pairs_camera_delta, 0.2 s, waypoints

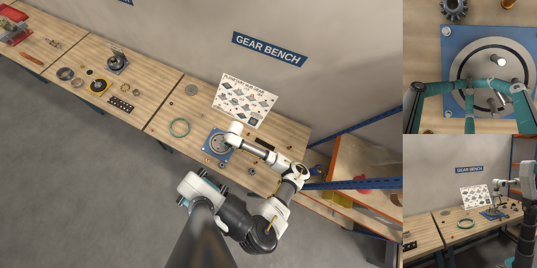R 188 79 1100, 0 36 93, -54 -78 30, 9, tips 0 -10 198, 9 5 199, -11 6 199. Base. Camera 1124, 0 -36 -93

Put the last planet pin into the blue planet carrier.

position x=+0 y=+1 z=+4 grip=-9 thumb thumb_x=+0 thumb_y=+9 thumb_z=-3 index index_x=-13 index_y=-6 index_z=-6 middle middle_x=+12 middle_y=-7 middle_z=-5
